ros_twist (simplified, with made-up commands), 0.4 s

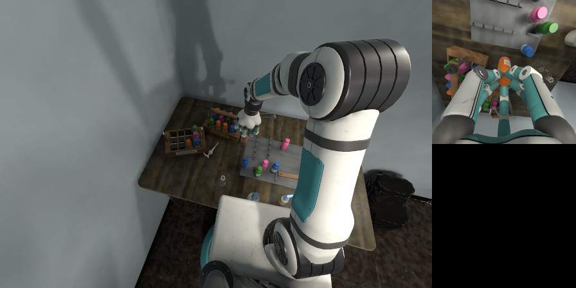R 521 156 224, 0 -1 -100, -68 73 0, 18, tips 0 -17 146, 16 -5 146, 10 14 146, -10 14 146, -16 -5 147. Base. Camera 9 201 923, 51 10 -86, 20 -98 0

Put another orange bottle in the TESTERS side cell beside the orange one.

twist: {linear: {x: -0.037, y: 0.237, z: 0.005}, angular: {x: -0.02, y: 0.00, z: 0.07}}
gripper: {position: 0.003}
thumb: {thumb_x: 0.000, thumb_y: 0.000, thumb_z: 0.000}
index: {index_x: 0.000, index_y: 0.000, index_z: 0.000}
middle: {middle_x: 0.000, middle_y: 0.000, middle_z: 0.000}
ring: {ring_x: 0.000, ring_y: 0.000, ring_z: 0.000}
little: {little_x: 0.000, little_y: 0.000, little_z: 0.000}
cmd_vel: {linear: {x: 0.000, y: 0.000}, angular: {z: 0.000}}
